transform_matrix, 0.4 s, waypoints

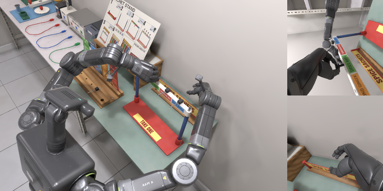R 745 -149 203, 5 71 -71, 100 -8 -1, 36, tips 15 21 124, 24 72 125, 7 72 125, -10 40 66, -22 39 59. L 579 -35 320, 81 -13 -57, 14 99 -4, 5, tips 15 -32 124, 16 -59 126, 6 -45 63, -10 -42 56, -22 -42 51. Base. Camera 13 -479 1003, 49 44 -75, 71 -70 5
right matrix: 0.059 0.997 0.049 0.745 0.704 -0.076 0.706 -0.149 0.708 -0.007 -0.706 0.203; gripper: 0.036; thumb: 0.015 0.021 0.124; index: 0.024 0.072 0.125; middle: 0.007 0.072 0.125; ring: -0.010 0.040 0.066; little: -0.022 0.039 0.059
left matrix: -0.571 0.136 0.809 0.579 0.048 0.990 -0.132 -0.035 -0.819 -0.037 -0.572 0.320; gripper: 0.005; thumb: 0.015 -0.032 0.124; index: 0.016 -0.059 0.126; middle: 0.006 -0.045 0.063; ring: -0.010 -0.042 0.056; little: -0.022 -0.042 0.051
base: 0.000 0.000 0.000

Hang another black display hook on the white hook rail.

right matrix: 0.058 0.997 0.050 0.745 0.704 -0.077 0.706 -0.149 0.707 -0.006 -0.707 0.203; index: 0.024 0.071 0.125
left matrix: -0.572 0.136 0.809 0.579 0.047 0.990 -0.133 -0.035 -0.819 -0.038 -0.573 0.315; gripper: 0.000; thumb: 0.016 -0.040 0.122; index: 0.017 -0.050 0.123
